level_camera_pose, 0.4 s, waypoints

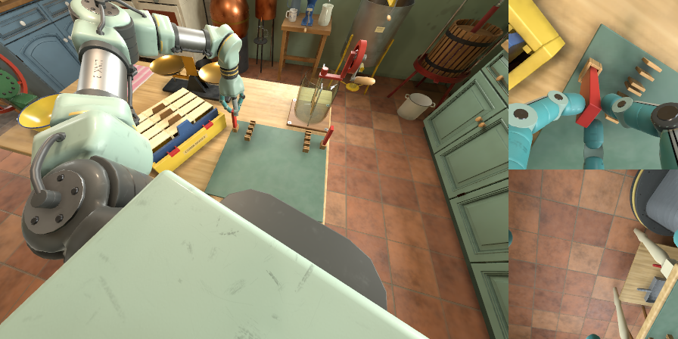R 530 264 -88, 0 100 0, -85 0 53, 142, tips 0 -82 147, 71 41 147, -71 41 147. L -83 479 569, 0 100 0, 70 0 72, 17, tips 0 16 146, 15 -8 146, -14 -8 146. Base. Head 32 59. Camera 1401, 0 86 51, 100 0 0
R633566228500600500415500553142t500500500i500500500m500500500 L479620392500600500570500572017t500500500i500500500m500500500 B500500500 E500500

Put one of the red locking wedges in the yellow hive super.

R632566228500600500415500553142 L477608390500600500560500580001t500499500i498501499m502500499
